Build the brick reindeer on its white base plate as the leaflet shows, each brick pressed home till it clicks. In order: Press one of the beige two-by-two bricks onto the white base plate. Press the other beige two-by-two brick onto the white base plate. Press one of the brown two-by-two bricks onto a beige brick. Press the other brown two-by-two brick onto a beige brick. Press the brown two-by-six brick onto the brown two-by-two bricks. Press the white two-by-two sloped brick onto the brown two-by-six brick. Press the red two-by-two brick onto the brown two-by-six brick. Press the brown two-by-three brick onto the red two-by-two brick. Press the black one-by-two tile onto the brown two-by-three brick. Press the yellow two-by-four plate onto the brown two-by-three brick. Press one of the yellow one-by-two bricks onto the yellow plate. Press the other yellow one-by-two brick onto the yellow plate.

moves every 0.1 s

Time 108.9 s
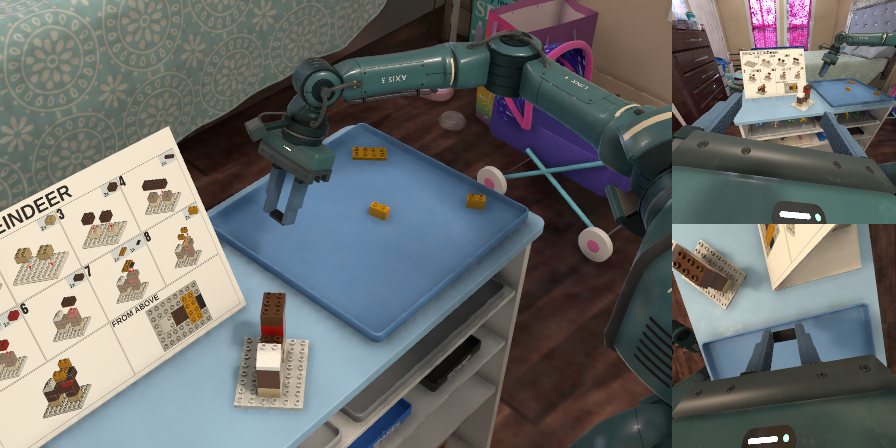C540 R480729524474593472426500567031e568680557 L530693365438507578577525559110e633719316

R500491457500481500500
R500491457500481500500
R500491457500480500500e480495485
R499491458499480500500e479494483
R500492459500481500500
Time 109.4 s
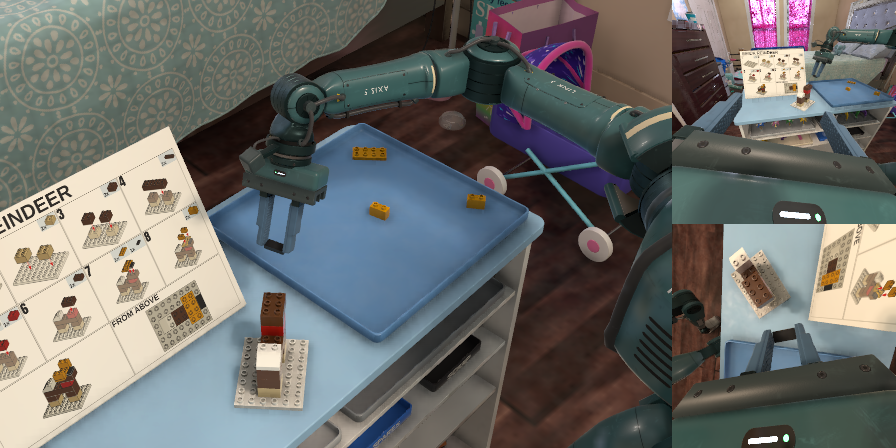C540 R480724501486592465407500537031e558678549 L530693365438507578577525559110e633719316

R500494461500481500500
R500499466500482500500
R500505473500483500500
R501510482500486500500
R501512491499490500500
